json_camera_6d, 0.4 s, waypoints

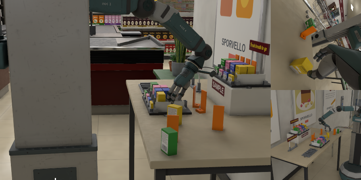R 174 39 1486, -28 86 43, -64 16 -75, 46, tips 15 17 124, 21 77 126, 4 77 125. Base. Camera 1348, 1 -97 -24
{"arm": {"position": [0.174, 0.039, 1.486], "rotation": [0.712, 0.483, -0.509, -0.644, 0.162, -0.747], "gripper": 0.046, "thumb": [0.015, 0.017, 0.124], "index": [0.021, 0.077, 0.126], "middle": [0.004, 0.077, 0.125]}, "base": [0.000, 0.000, 0.000]}

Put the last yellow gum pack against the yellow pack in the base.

{"arm": {"position": [0.173, 0.073, 1.495], "rotation": [0.712, 0.483, -0.509, -0.645, 0.163, -0.747], "gripper": 0.046, "thumb": [0.015, 0.016, 0.124], "index": [0.021, 0.077, 0.126], "middle": [0.004, 0.077, 0.125]}, "base": [0.000, 0.000, 0.000]}
